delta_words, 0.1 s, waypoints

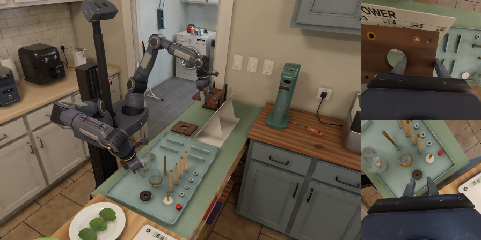R -157 759 814, 33 92 20, 51 0 -86, 31. L 168 669 1401, 17 98 -11, -46 -1 -89, 71. Base. Camera 1817, 1 51 86, 100 -2 0

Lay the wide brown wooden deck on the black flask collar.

R away 1 L right 22 down 13 away 80 tipaway 1 ccw 1 close 10 B500499500
